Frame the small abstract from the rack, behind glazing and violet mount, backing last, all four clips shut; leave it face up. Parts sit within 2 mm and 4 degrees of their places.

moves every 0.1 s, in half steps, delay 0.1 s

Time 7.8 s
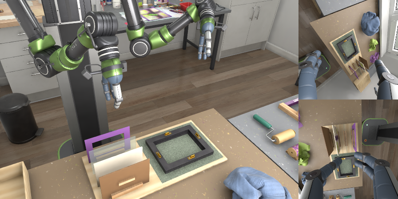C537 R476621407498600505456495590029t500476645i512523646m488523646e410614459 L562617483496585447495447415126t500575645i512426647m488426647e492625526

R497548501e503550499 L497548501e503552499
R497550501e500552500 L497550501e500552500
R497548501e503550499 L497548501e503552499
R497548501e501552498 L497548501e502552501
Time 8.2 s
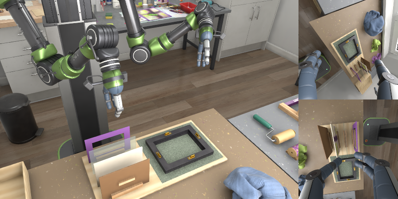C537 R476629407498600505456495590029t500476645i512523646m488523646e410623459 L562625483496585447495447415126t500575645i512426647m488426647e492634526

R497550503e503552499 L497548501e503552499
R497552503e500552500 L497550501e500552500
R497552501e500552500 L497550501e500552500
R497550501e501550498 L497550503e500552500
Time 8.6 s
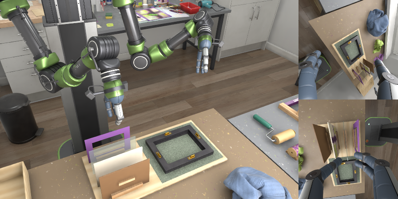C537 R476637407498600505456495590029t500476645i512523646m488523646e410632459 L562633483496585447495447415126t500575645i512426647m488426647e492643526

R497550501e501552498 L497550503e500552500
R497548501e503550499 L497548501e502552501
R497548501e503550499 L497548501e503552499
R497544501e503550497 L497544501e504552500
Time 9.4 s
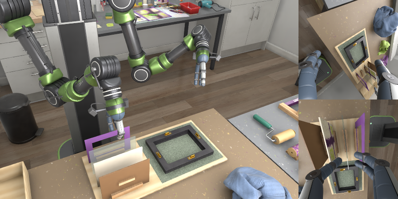C537 R475654407498600505456495590029t500476645i512523646m488523646e411649458 L562650483496585447495447415126t500575645i512426647m488426647e493661526

hold
R500532500t500504500i500496500m500496500
R503562499500498500500t500505500i500495500m500495500
R503576499t500505500
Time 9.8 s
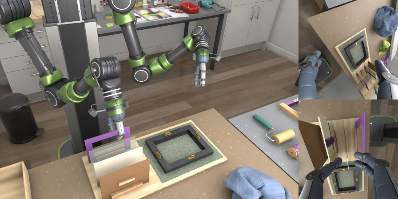C537 R476656407498600505456495590028t500477645i512522646m488522646e411650459 L562651483496585447495447415126t500575645i512426647m488426647e493661526

R500562500t500505500i500495500m500495500
R497542501t500505500i500495500m500495500
R497524501t500505500i500495500m500495500
R497512501t500505500i500495500m500495500
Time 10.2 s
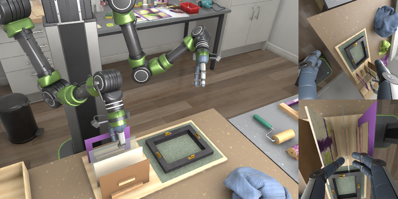C537 R476667407498600505455495589015t500484645i512516647m488516647e407653461 L562651483496585447495447415126t500575645i512426647m488426647e493661526

Rt500505500i500495500m500495500
Rt500505500i500495500m500495500
R497498501t500505500i500495500m500495500
R497486501t500505500i500495500m500495500
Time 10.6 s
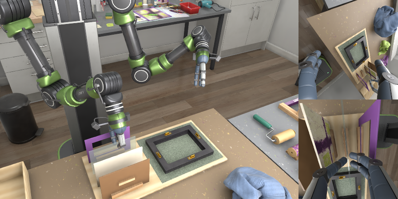C537 R476669407498600505455495589005t500489645i512511647m488511647e406653462 L562651483496585447495447415126t500575645i512426647m488426647e493661526

R499472502t500501500i500499500m500499500
R503448503t500510495i500492496m500492496
R511432509496500498500t500520488i500484492m500485492
R542438523491500496500t500526483i500480489m500480489
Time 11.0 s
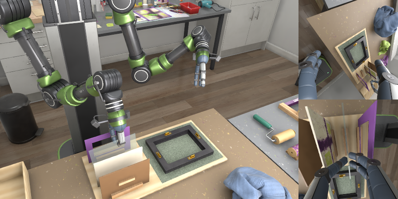C537 R476665407498600505455495589000t500492646i512508647m488508647e407652461 L562651483496585447495447415126t500575645i512426647m488426647e493661526

R575460539485500494500t500524485
R601484553482500492500i500479489m500480490
R612494558481500489500
R614498559481500489500
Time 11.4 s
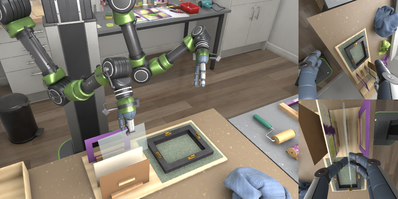C537 R487657412501600498455502589000t500494644i512507646m488507646e415649462 L562651483496585447495447415126t500575645i512426647m488426647e493661526

R614500559479500489500
R611506560476498485500
R611510560473498482500
R608518558470498478500
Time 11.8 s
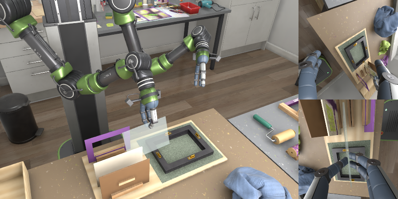C537 R508657422507599485456516588000t500494644i512507646m488507646e423645469 L562651483496585447495447415126t500575645i512426647m488426647e493661526

R602524556467498477500
R596528551466496474500
R587526547467496475500
R567522536474496480500
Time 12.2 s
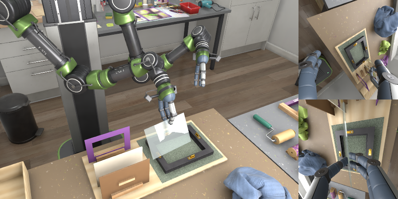C537 R524661430517594470458535584000t500494644i512507646m488507646e427644476 L562651483496585447495447415126t500575645i512426647m488426647e493661526

R545516526482498486500
R522508514
hold
hold
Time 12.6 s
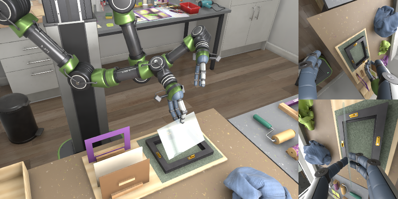C537 R537665435528586457461552576000t500494644i512507646m488507646e429642480 L562651483496585447495447415126t500575645i512426647m488426647e493661526

hold
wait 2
R498498499
R498498499498500499500
hold
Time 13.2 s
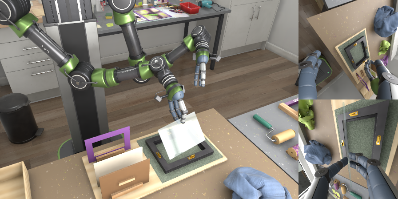C537 R537665435529585457461552576000t500494644i512507646m488507646e429642480 L562651483496585447495447415126t500575645i512426647m488426647e493661526

hold
hold
R499502497499504506500
R502508496497508512500
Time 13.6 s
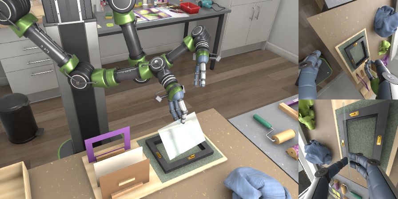C537 R537665435529585456461552576000t500494644i512507646m488507646e429642480 L562651483496585447495447415126t500575645i512426647m488426647e493661526

R502512496495508511500
R501516498495504507500
R498516499
R496516498
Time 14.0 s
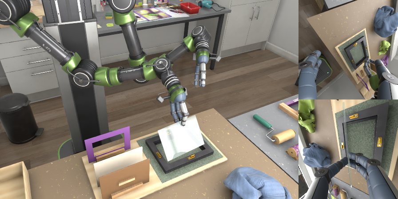C537 R538667434522586453461552576000t500494644i512507646m488507646e433639481 L562651483496585447495447415126t500575645i512426647m488426647e493661526

R494514499496500500500
R496512498494502499500
R503512499493504501500
R509510500494506504500
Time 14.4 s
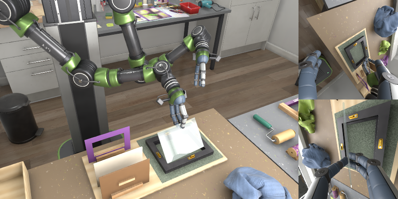C537 R537670434522584451461554575000t500494644i512507646m488507646e432640481 L562651483496585447495447415126t500575645i512426647m488426647e493661526

R511514500495506507500t500522487i500478488m500480489
R509514500
R504510500499502502500
hold
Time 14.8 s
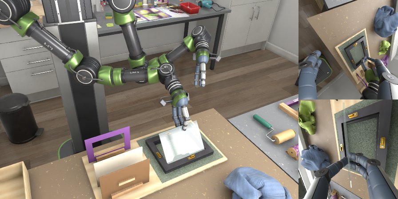C537 R539673434518584448462554575000t500493644i512507646m488507646e436636481 L562651483496585447495447415126t500575645i512426647m488426647e493661526

hold
hold
R497500501505496493500t500512494i500489495m500489495
R495502502508492491500t500501500i500499500m500499500
R491508505512492492500t500499500i500501500m500501500
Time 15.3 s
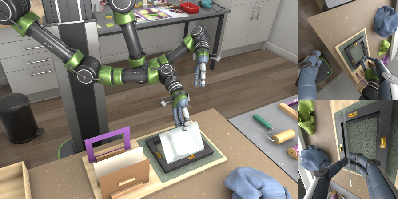C537 R540673434518584449462554575000t500493644i512507646m488507646e436636481 L562651483496585447495447415126t500575645i512426647m488426647e493661526

R491514511512496499500t500498500i500503500m500502500
R489520515514500504500t500497499i500504499m500503499
R489524519515500506500t500492500i500508500m500508500
R489526521516500507500t500486501i500513500m500514500
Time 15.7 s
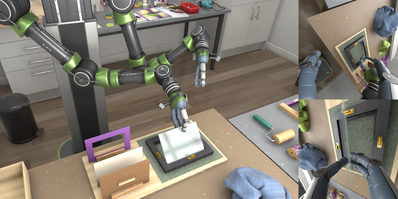C537 R539676435522587456461549578003t500490645i512510646m488510646e433639480 L562651483496585447495447415126t500575645i512426647m488426647e493661526

R488528523516500507500t500488501m500511500
R487532520518500510500i500506500
R489536515516500509500
R493536510515500506500
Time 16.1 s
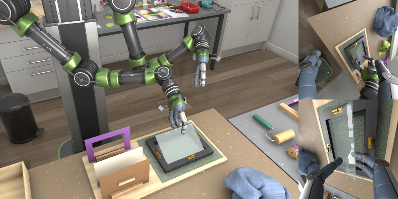C537 R537680438518591463459541582027t500478645i512522646m488522646e433639480 L562651483496585447495447415126t500575645i512426647m488426647e493661526

R494534508513500506500
R496526505511500505500
R496518505507500503500
R496508505507500503500
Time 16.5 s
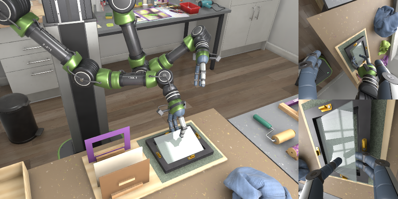C537 R536687440514595471458532585030t500476646i512523647m488523646e435638479 L562651483496585447495447415126t500575645i512426647m488426647e493661526

R495502507507500503500
R492496509507500503500
R490494513507500503500
R486488518505500502500
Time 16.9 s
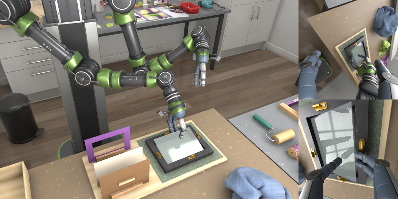C537 R536689441512596476457527586030t500476646i512523647m488523646e435637479 L562651483496585447495447415126t500575645i512426647m488426647e493661526

R482480521505500502500
R471462522507500503500
R461442515509500504500
R456420490509500504500
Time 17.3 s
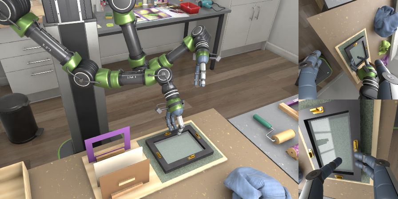C537 R534687444510597479457523587030t500476646i512523647m488523646e433639479 L562651483496585447495447415126t500575645i512426647m488426647e493661526

R454410460510500507500
R452406440510500507500
R444410434512500507500
R427422438512500507500
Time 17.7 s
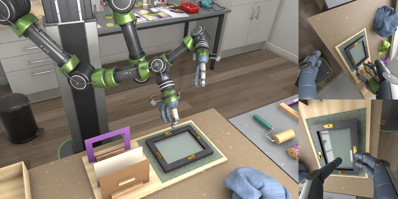C537 R525672440507599486456516588030t500476645i512523647m488523646e431641476 L562651483496585447495447415126t500575645i512426647m488426647e493661526

R409438443512500507500
R392460453510500507500
R383478462511500505500
R378492469511500505500
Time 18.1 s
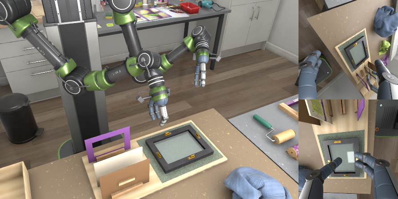C537 R511660430504600493456508589030t500476645i512523647m488523646e426643470 L562651483496585447495447415126t500575645i512426647m488426647e493661526

R378498471510500507500
R377500472510500507500
R377500472508500506500
R384502476508500506500
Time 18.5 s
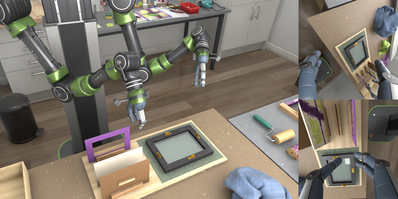C537 R490659425501600499455501589030t500476645i512523647m488523646e414650468 L562651483496585447495447415126t500575645i512426647m488426647e493661526

R397504477507500505500
R424508484507500505500
R452512490
R476510496
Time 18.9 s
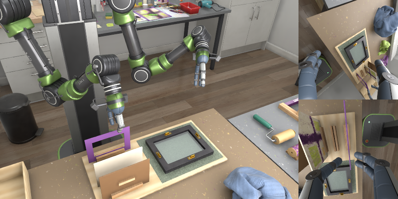C537 R472660421498600504455496589030t500476645i512523647m488523646e404655467 L562651483496585447495447415126t500575645i512426647m488426647e493661526

hold
hold
hold
R499518502t500504500i500496500m500496500
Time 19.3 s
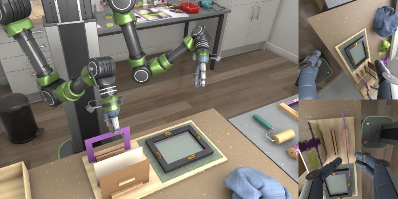C537 R470661420497600505455495589030t500476645i512523647m488523646e402656467 L562651483496585447495447415126t500575645i512426647m488426647e493661526

R498534504t500505500i500495500
R497540503t500505500i500495500m500496500
R497530501t500505500i500495500m500496500
R497516501t500505500i500495500m500496500
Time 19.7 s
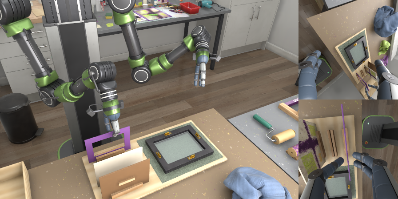C537 R470666420497600505455495589022t500481645i512519647m488520646e400657469 L562651483496585447495447415126t500575645i512426647m488426647e493661526

Rt500505500i500495500m500496500
Rt500505500i500495500m500496500
Rt500505500i500495500m500496500
Rt500505500i500495500m500496500
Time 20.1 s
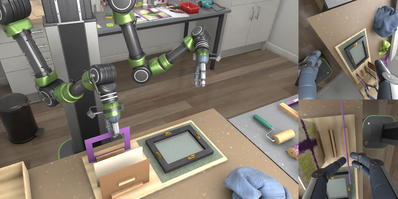C537 R470668420497600505455495589009t500487646i512512647m488515646e399657469 L562651483496585447495447415126t500575645i512426647m488426647e493661526

R497498501t500505500i500495500m500496500
R497486501t500505500i500495500m500495500
R497472501t500501500i500499500m500495500
R504446502499500497500t500500499m500495500
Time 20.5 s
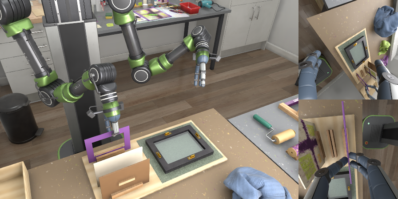C537 R470667420497600505455495589001t500492646i512509648m488510647e399657469 L562651483496585447495447415126t500575645i512426647m488426647e493661526

R515432505497500497500t500506498i500494498m500497499
R548440515493500495500t500517492i500487494m500491495
R583462525487500494500t500525485i500480490m500484491
R611484535482500492500t500527483i500478488m500480489
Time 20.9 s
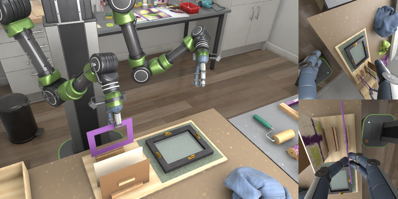C537 R474657421499600502455498590000t500493645i512508647m488508646e405655467 L562651483496585447495447415126t500575645i512426647m488426647e493661526

R621496538478500490500t500525485
R625500539479500489500
R624502537480500487500
R624504537478500486500
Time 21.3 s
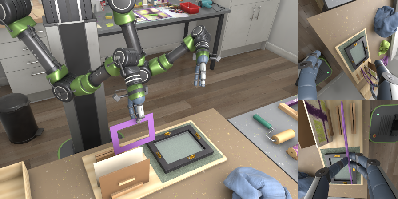C537 R496657427504599490456511589000t500494645i512508647m488508646e415651470 L562651483496585447495447415126t500575645i512426647m488426647e493661526

R623510534473498482500
R622518531470498478500
R617524527467496475500
R610528522466496474500
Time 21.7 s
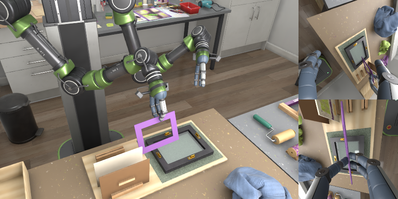C537 R518659432514596475457529586000t500494645i512508647m488508646e424646475 L562651483496585447495447415126t500575645i512426647m488426647e493661526

R599528519467496475500
R577524514474498480500
R552516510482498486500
R526508505489498491500
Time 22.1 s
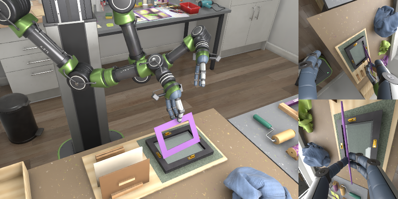C537 R535663435526587459460549578000t500494645i512508647m488508646e429643479 L562651483496585447495447415126t500575645i512426647m488426647e493661526

hold
hold
R497498501
hold
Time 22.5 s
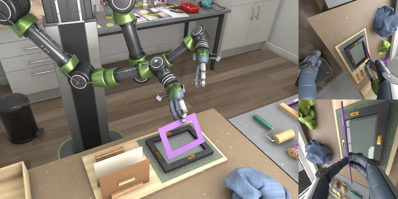C537 R537664435529585456461552576000t500494645i512508647m488508646e429642480 L562651483496585447495447415126t500575645i512426647m488426647e493661526

hold
R498504499504504502500
R499510497505506504500
R499514497503506503500
R498516499
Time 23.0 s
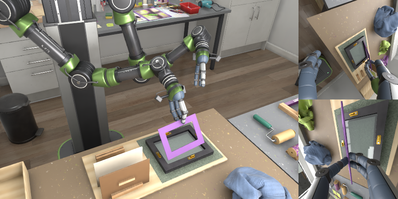C537 R537665435527586457462551578000t500494645i512508647m488508646e430641480 L562651483496585447495447415126t500575645i512426647m488426647e493661526

R498516499498502499500
R497516501496500498500
R496516500496500498500
R496512498494502499500
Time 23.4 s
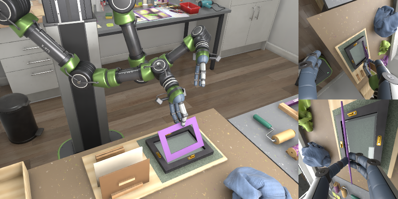C537 R538668435526586456463551578000t500494645i512508647m488508646e431641480 L562651483496585447495447415126t500575645i512426647m488426647e493661526

R503512499495504502500
R510510498493506506500
R512510499
R510508498498504504500
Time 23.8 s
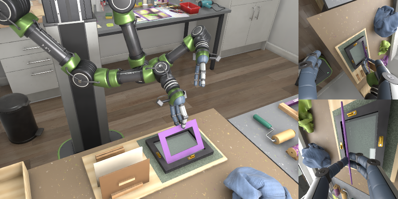C537 R538671434524585452464553577000t500494645i512508647m488508646e432640481 L562651483496585447495447415126t500575645i512426647m488426647e493661526

R504506500499502502500
Rt500523486i500477488m500479489
hold
hold
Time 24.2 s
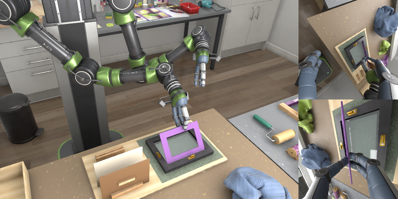C537 R540672434522585452464553577000t500494645i512507647m488508646e435638481 L562651483496585447495447415126t500575645i512426647m488426647e493661526

R497500503502498501500t500518490i500483491m500484492
R496504505504494502500t500506497i500494498m500494498
R492510508507494503500t500499500i500501500m500501500
R491516511509496504500t500498500i500502500m500502500
R489520515513500506500t500497500i500503500m500503500
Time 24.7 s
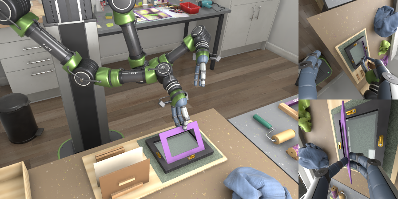C537 R539673435522586454461551577000t500492645i512509647m488510646e434638480 L562651483496585447495447415126t500575645i512426647m488426647e493661526

R489526519515500506500t500496500i500504500m500504500
R489530521516500507500t500486500i500512499m500512500
R488532523516500507500t500486500i500512499m500513500
R488536519516500507500
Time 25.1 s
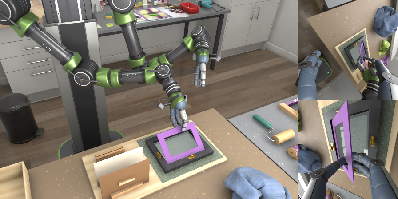C537 R538678438519591462460542581017t500483645i512517647m488517646e434639480 L562651483496585447495447415126t500575645i512426647m488426647e493661526

R489538515515500506500i500504500m500503500
R493540510515500506500
R495536507513500506500
R496528505509500504500
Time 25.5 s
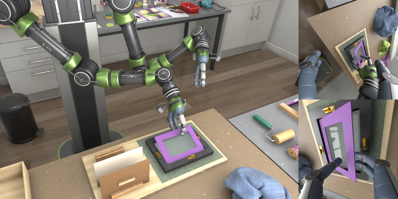C537 R536685441515594470458533585030t500476645i512523646m488523646e434638480 L562651483496585447495447415126t500575645i512426647m488426647e493661526

R496518505507500503500
R496508505505500502500
R495502507507500503500
R493498510507500505500
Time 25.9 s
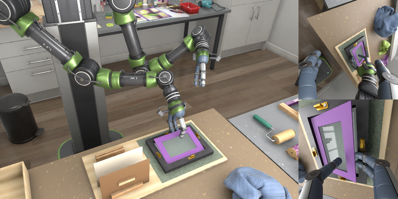C537 R536688441513596474457529586030t500476645i512523646m488523646e435637479 L562651483496585447495447415126t500575645i512426647m488426647e493661526

R490494513507500505500
R486488516505500502500
R480480520505500502500
R468460519507500503500
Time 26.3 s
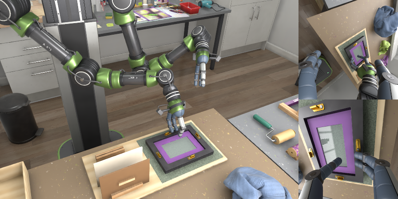C537 R535688444511597479457524587030t500476645i512523646m488523646e435637479 L562651483496585447495447415126t500575645i512426647m488426647e493661526

R458438512509500504500
R454418486511500505500
R453408458511500505500
R453404433512500507500
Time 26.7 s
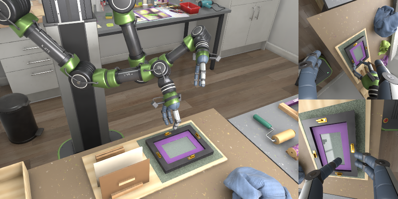C537 R529679445509598483456519588030t500476645i512523646m488523646e431641479 L562651483496585447495447415126t500575645i512426647m488426647e493661526

R449410423512500507500
R438424416512500507500
R428442414510500507500
R419464410510500507500
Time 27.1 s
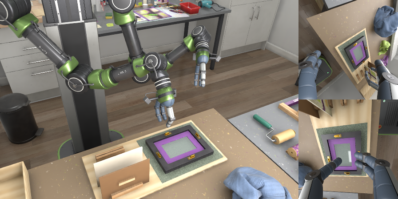C537 R519663431505599491456510589030t500476645i512523646m488523646e430640472 L562651483496585447495447415126t500575645i512426647m488426647e493661526

R413480410511500505500
R409492408509500504500
R407496407509500504500
R409498408508500506500
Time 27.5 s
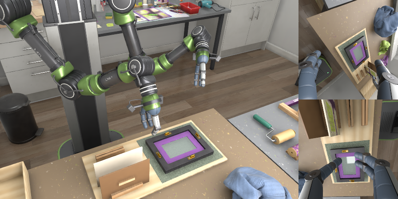C537 R506659417502600497456504589030t500476645i512523646m488523646e425643463 L562651483496585447495447415126t500575645i512426647m488426647e493661526

R408500410508500506500
R415500415508500506500
R423502423507500503500
R442508444505500502500
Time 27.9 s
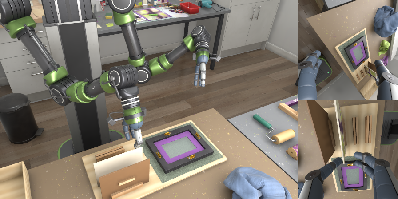C537 R491659401499600502455498589030t500476645i512523646m488523646e418644456 L562651483496585447495447415126t500575645i512426647m488426647e493661526

R462512466504500502500
R482510486
hold
hold
